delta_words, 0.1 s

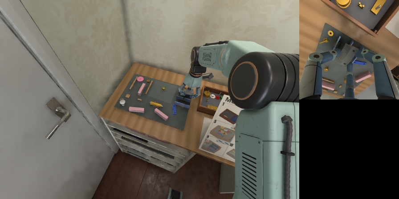R 217 606 472, 1 100 1, -34 1 -94, 38, tips 0 -32 146, 20 14 145, -20 14 145. Base. Camera 698, 0 82 58, 100 0 0

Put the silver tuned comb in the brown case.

R right 0 close 15t500508498i496495498m504495498 B499466500
